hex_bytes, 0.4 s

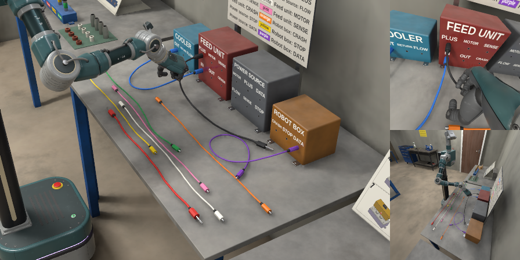R -87 909 1663, -16 92 36, 97 8 24, 16, tips 17 26 107, 17 69 108, 6 44 74, -10 40 66, -21 39 60. Base. Camera 989, 0 57 82, 100 0 0

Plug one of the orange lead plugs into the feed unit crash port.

7106B086396D7F5372D66800800800800800800800800800800800800800800800800800800
